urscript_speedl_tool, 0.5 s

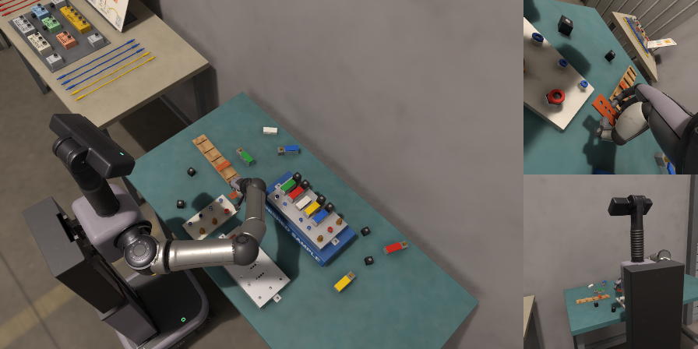R -45 1422 757, 0 100 1, -63 -1 78, 12, tips 15 22 90, 14 56 92, 6 37 54, -8 34 49. Base. Camera 2323, 3 86 51, 100 -4 0

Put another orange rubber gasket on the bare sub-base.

speedl(in_tool([0.117, -0.248, -0.022, 0.01, 0.00, -0.06]), a=5)
rq_move(255)
set_thumb([-0.002, 0.001, 0.001])
set_index([0.000, 0.000, 0.000])
set_middle([0.000, 0.000, 0.000])
set_ring([0.000, 0.002, 0.000])
set_base([0.000, 0.000, 0.000])
